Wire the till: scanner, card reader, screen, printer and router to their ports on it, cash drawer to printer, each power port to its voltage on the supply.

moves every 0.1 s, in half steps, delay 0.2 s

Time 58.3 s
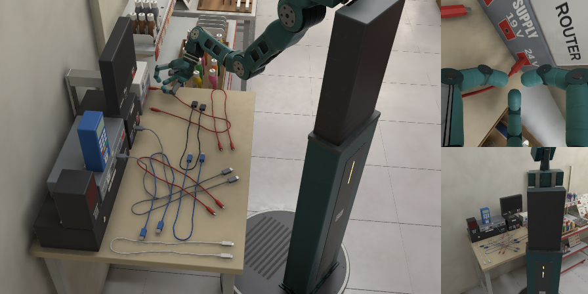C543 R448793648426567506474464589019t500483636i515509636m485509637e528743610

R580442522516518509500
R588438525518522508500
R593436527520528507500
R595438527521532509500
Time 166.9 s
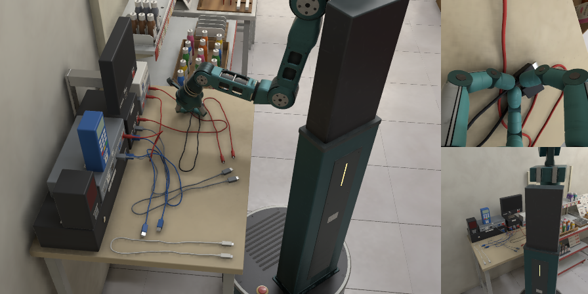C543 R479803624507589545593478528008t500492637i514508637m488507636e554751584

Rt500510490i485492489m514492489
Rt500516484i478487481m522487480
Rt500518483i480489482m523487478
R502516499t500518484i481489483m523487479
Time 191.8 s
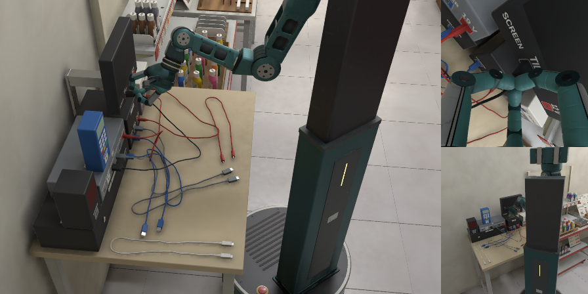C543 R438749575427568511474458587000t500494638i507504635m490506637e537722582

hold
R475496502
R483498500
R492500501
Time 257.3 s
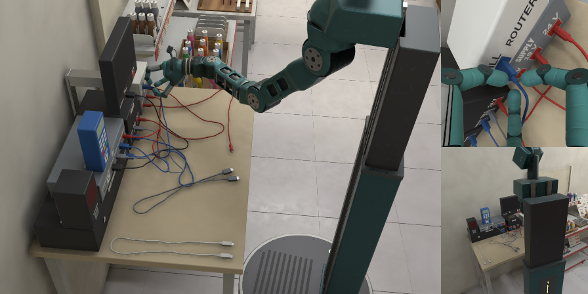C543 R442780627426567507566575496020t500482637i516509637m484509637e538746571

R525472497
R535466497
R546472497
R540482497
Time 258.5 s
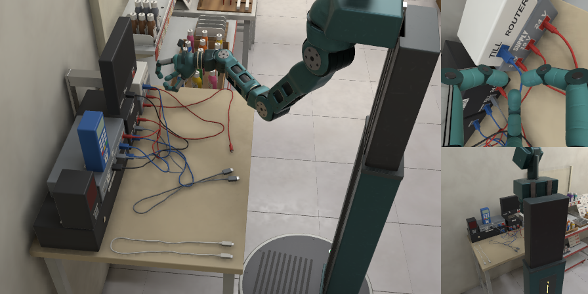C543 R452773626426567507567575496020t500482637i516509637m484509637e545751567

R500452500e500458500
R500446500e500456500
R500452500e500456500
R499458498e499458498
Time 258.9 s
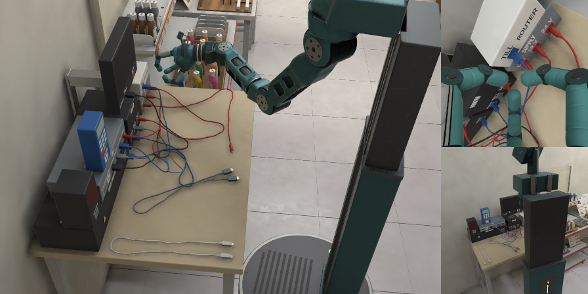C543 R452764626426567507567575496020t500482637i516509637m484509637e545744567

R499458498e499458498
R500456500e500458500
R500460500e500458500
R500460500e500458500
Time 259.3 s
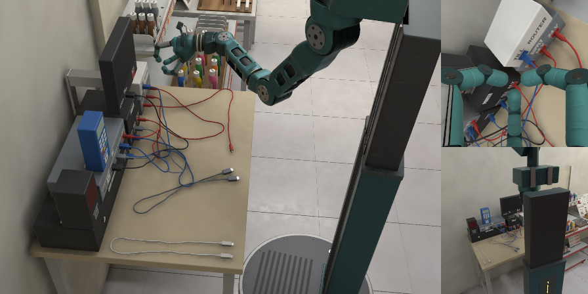C543 R452755626426567507567574496020t500482637i516509637m484509637e545736567

R500458500e499458498
R500458500e500458500
R500458500e500458500
R500460500e500458500
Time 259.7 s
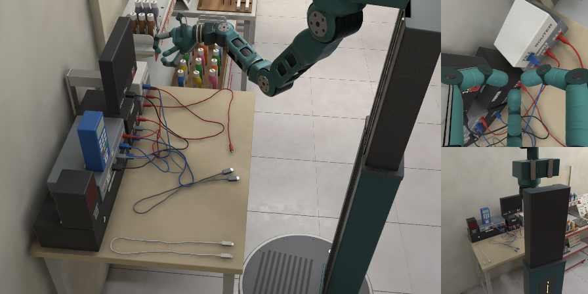C543 R452746626426567507567574496020t500482637i516509637m484509637e545727568

R500460500e499458498
R500466500e501458497
R500476500e501466497
Re501482497
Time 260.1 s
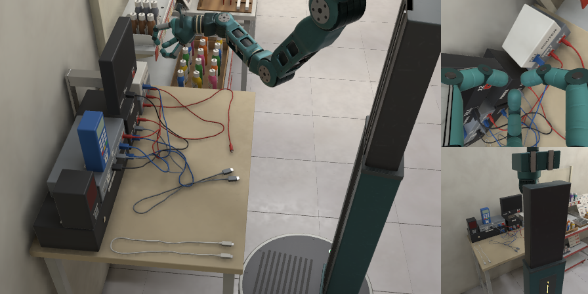C543 R452737626426567507567575496020t500482637i516509637m484509637e545718568

hold
R500500500
hold
hold
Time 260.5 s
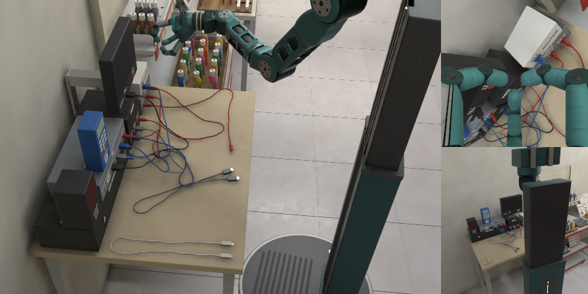C543 R452736626426567507567574496020t500482637i516509637m484509637e545714567

R501506497509498496500t500501500m501500500
R502514495518492491500t500503499i496498498m504498498
R505524491527488487500t500501500i499499500m501499500
R508528493533484485500
R511538489542478481500
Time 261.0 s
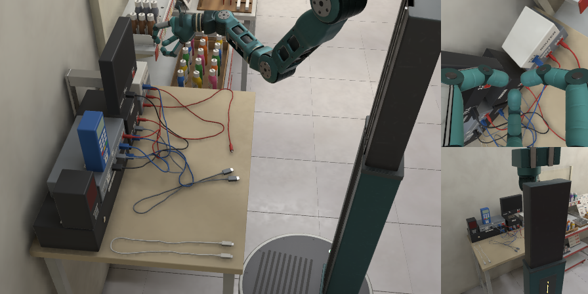C543 R453737626428568510569573502018t500483636i515509636m485509636e545714567

R513542488548474479500
R516548485551468477500
R517550483555464476500
R520552479557460475500
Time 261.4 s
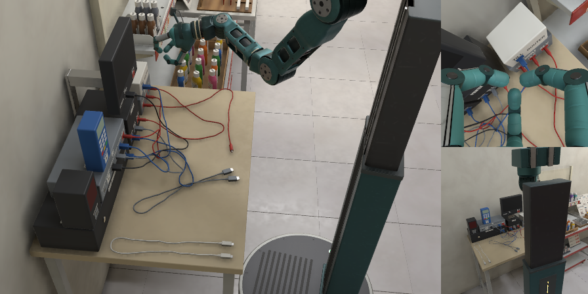C543 R455745624435573520575558531017t500483636i514508636m486508636e545715565

R522554480559454474500
R526556479559448474500
R528558478557446475500
R531556475553442477500
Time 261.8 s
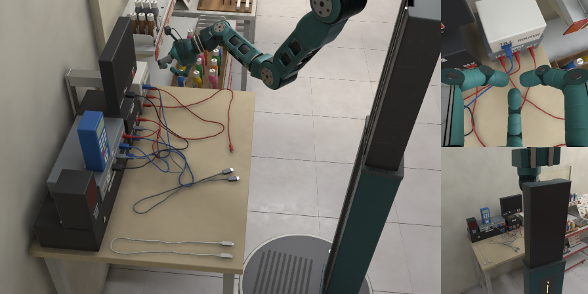C543 R459755620440574532568525569017t500483636i514508636m486508636e546717562

R535556473551438477500
R538554472549434478500
R540554471545434478500
R542552470540430477500
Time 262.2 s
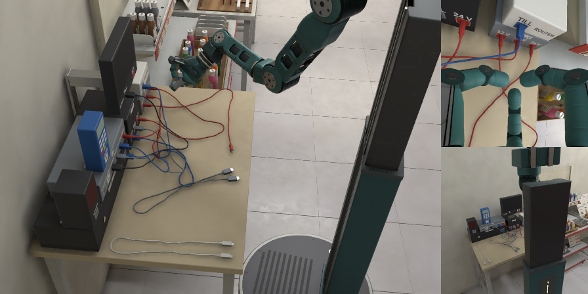C543 R465767616438570536534483592017t500483636i514508636m486508636e548718560

R546548469537428479500
R548544468533426480500
R549542465529424480500
R549538465523422478500
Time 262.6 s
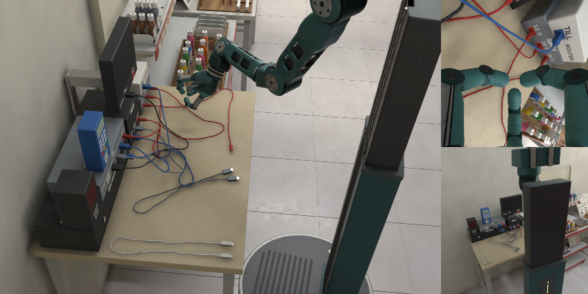C543 R474778609434571525484454587017t500483636i514508636m486508636e549719559

R549532465519422477500
R550528463515422479500
R550524463511422478500
R552520462506424478500
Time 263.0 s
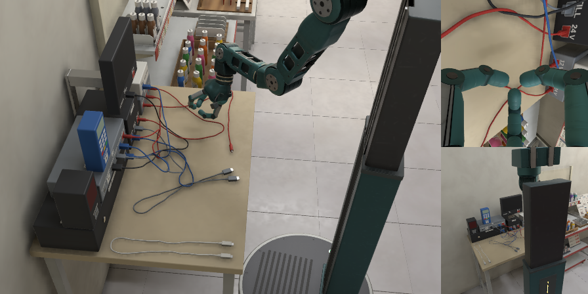C543 R484786601437578502436447555017t500483636i514508636m486508636e549719559

R550516465504426479500
R550512465502428478500
R547508466499430477500
R544506470496436478500
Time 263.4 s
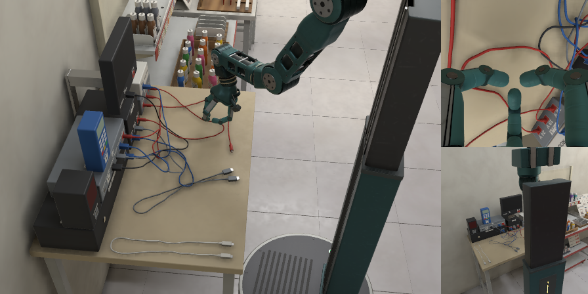C543 R496791593455586477411456509017t500483636i514508636m486508636e547718559

R542504470494442481500
R537502474494448481500
R533500476495456483500
R526500483495466487500
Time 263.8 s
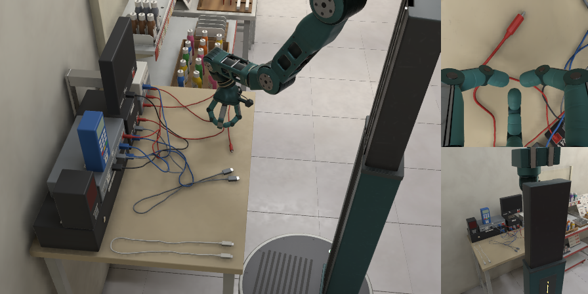C543 R506793586484590460410470468017t500483636i514508636m486508636e544717558

R520500486496474489500
R510500494
R503500497499496498500
R502500499
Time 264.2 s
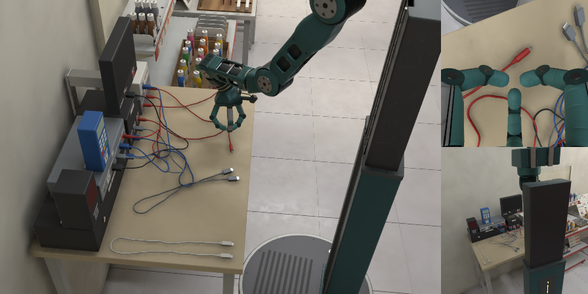C543 R512793582504589455419477446017t500483636i514508636m486508636e542717556

R500500500500500500500
R501502497
R502514484
R503528471500502500500
R503538471
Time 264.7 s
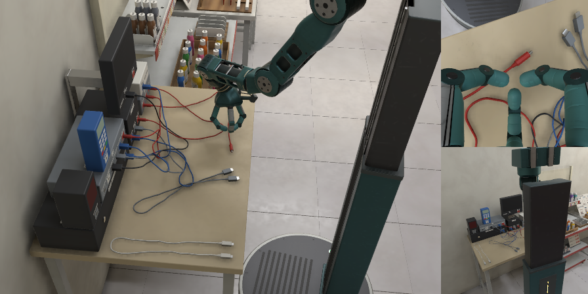C543 R513793581506589455420478444017t500483636i514508636m486508636e542718556

R503540480500502500500
R501536491
R499530498
R498522501
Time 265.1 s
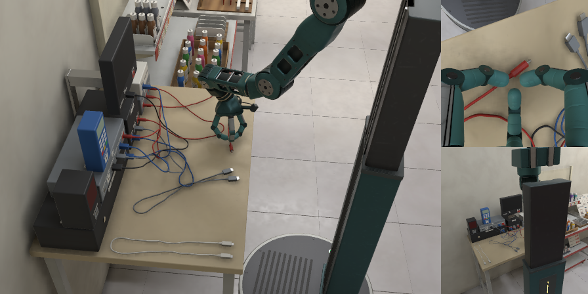C543 R513800576506589455419478445017t500483636i514508636m486508636e542718554

R500516500
R502514499t500502501i498499501m502499501
Rt500504501i496498501m503498501
hold
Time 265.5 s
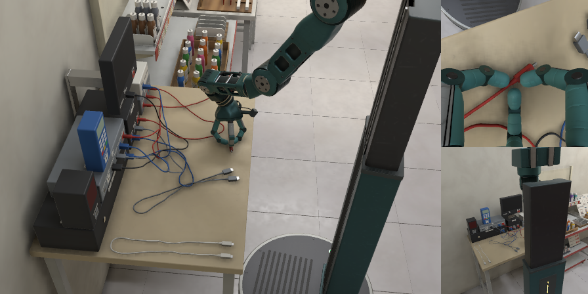C543 R513804576505589455419477445016t500484636i515509636m487508636e540717556

Rt500504500m504498500
Rt500504500m504498500
Rt500499500m504498500
Ri501500501m504498500
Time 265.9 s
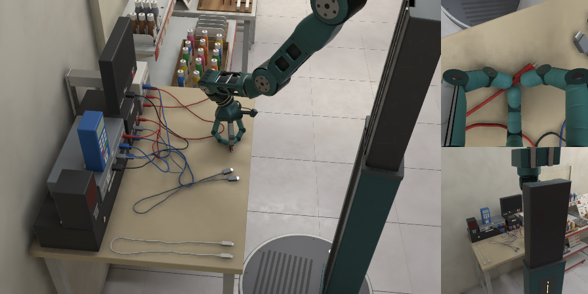C543 R513804576505589455419477445011t500488636i515509635m490506636e540717556

Rt500503498i498499499m504498497
Ri498499500
hold
R505508496i498499501
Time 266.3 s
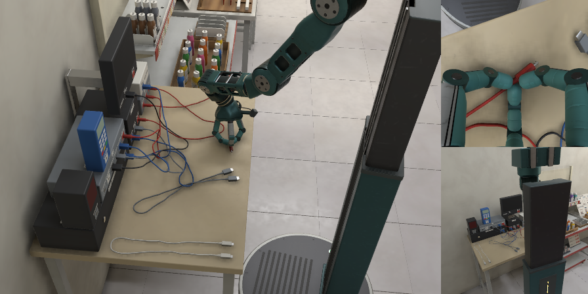C543 R513804576505589455419477446007t500488635i514508633m493504636e540717556

R505504496t500504498i498499500m504498497
R503502497i498499500
R504498499t500505498i498499500m505497496
R504492499t500505497i498499499m506496495
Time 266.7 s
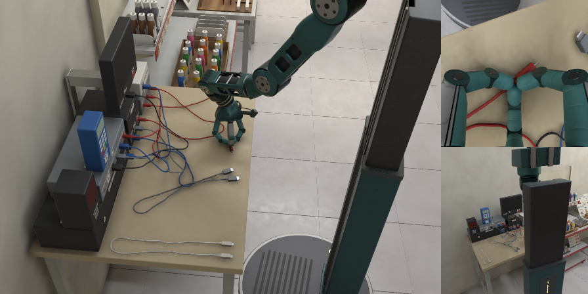C543 R513804576505589456419477445004t500490635i511506632m493504635e541717555

R503486497t500506497i497498499m507496495
R501478497t500507496m508495494
R500472500i497498499m509495493
R500470500t500508495i496498498m510494492
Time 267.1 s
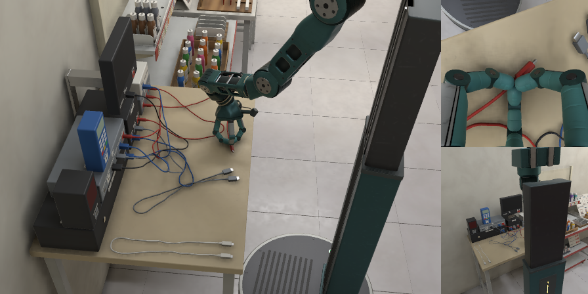C543 R513803576505589455419478446002t500490635i509505632m493504636e542718555

R500480500t500509495i496497497
Ri495497497m511493491
Rt500509494
Rt500509494i495497496m512493490
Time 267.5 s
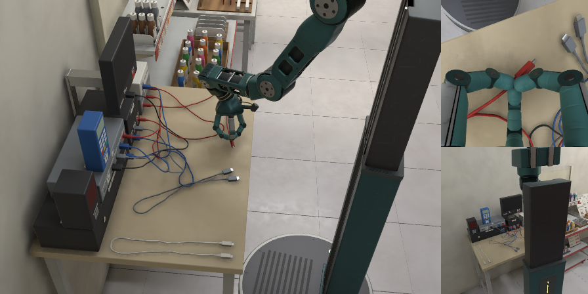C543 R513797576505589455419478446001t500491636i508504632m493504636e544719553

R499498503500502500500t500510494
R489490511501512502500
R477480522503524503500
R460472535507538508500i494497496
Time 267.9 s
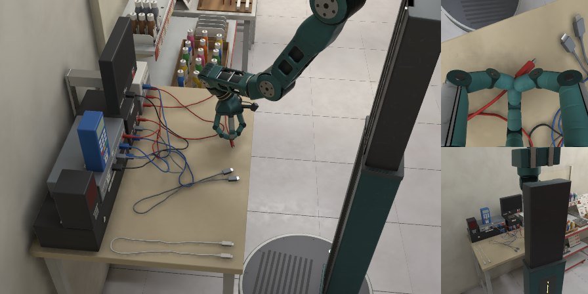C543 R513797576505589455419478446000t500491636i507504633m493504636e544719553

R449468544511548511500
R438462555512558514500m513493490
R429456559513564516500
R422450559509572518500
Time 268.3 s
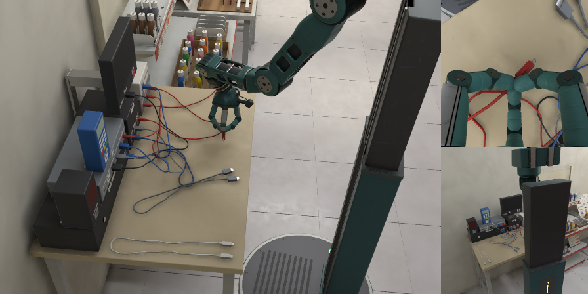C543 R505792582490591460409475466000t500491637i507504633m493504637e542717557

R417448557506576521500
R413444552502578521500t500511493m513492489
R412440544497578520500
R412434533490576519500
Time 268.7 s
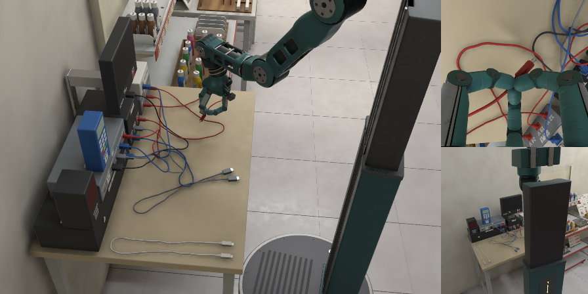C543 R489782595463590479407465511000t500491637i507504633m493504637e540714563

R415432523485574517500t500513491i492495493m516491486
R418432511478568511500t500512491m515491487
R423432501477564507500t500511493i494496495m513492489
R427434495475556502500t500513491i492495493m516491486
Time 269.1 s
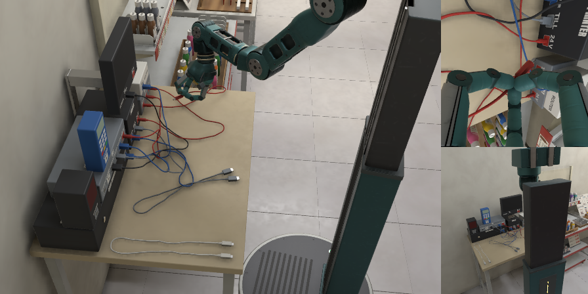C543 R471769603446584499431456558000t500491637i507504633m493504637e536710567

R434440490476548499500t500515489i489494490m518490483
R440452490480536497500t500516487i487493488m520488480
R447464491483528496500t500518486i485491486m522487478
R453478495490516497500t500515489i489494490m519489483
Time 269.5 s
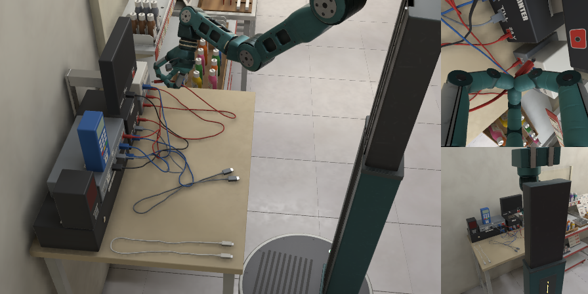C543 R455755603446584508462467586000t500491637i507504634m493504638e529704569

R461492500t500511492i493496494m514492488
R477500501i494496494
Rm514492488
hold
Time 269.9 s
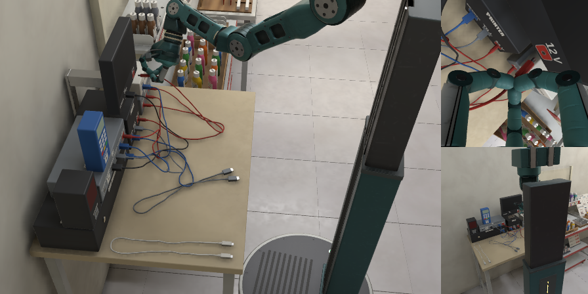C543 R445750602448585508473475593000t500491637i507504634m493504638e521697572

hold
hold
hold
hold
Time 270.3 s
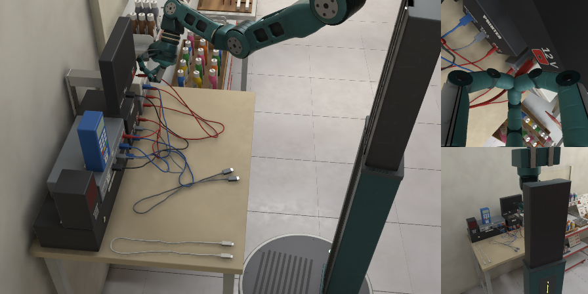C543 R444750602448585508473475593000t500491637i507504634m493504638e520696572

R497500503500502504500
R494498507501504508500
R493498505501504508500
R494500500
R494502500
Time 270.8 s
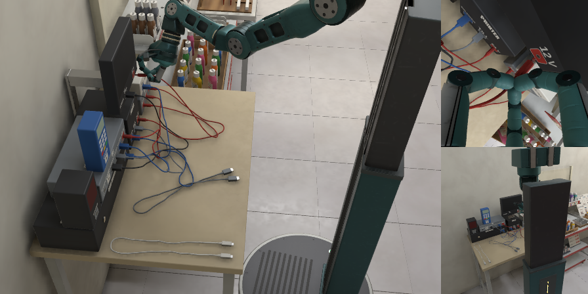C543 R444750603446584509475474593000t500491637i507504634m493504638e521697572

R492500501
R492498501
R491498499
Rt500513491i491495492m516491486
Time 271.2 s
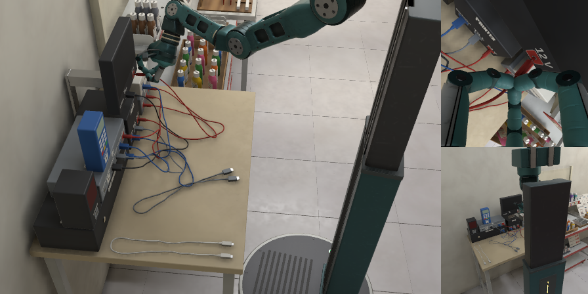C543 R442750603445583510476473593000t500491637i507504634m493504638e521696572

Rt500515489i489494490m518489483
Rt500517487i487492487m521488480
Rt500518485i485491485m522487477
Rt500521482i482490481m525486472
R496498500501496508500
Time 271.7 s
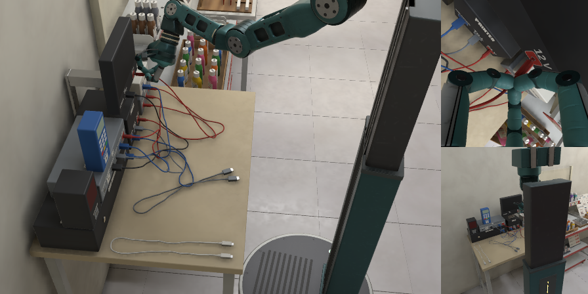C543 R442750603445583510476473593000t500491637i507504634m493504638e520696572

R496498501501492519500m525486473
R496498501501490523500
R496498501503490523500
R496498501503490523500
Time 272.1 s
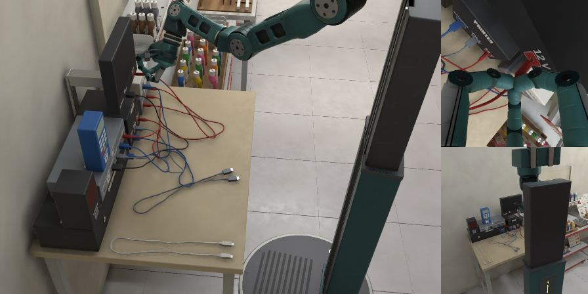C543 R442750603438578508475471592000t500491637i506504634m493504638e522698572

R496498500503492523500
R494500500501494514500
R489500500
R486498501
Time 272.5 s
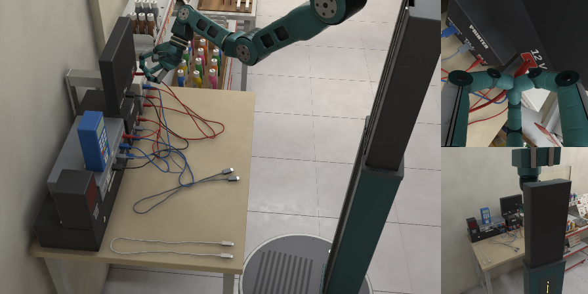C543 R442749603427568505474465590000t500492637i506504634m493504638e527702571

R481496501
R477496501
R474496500
R470496501
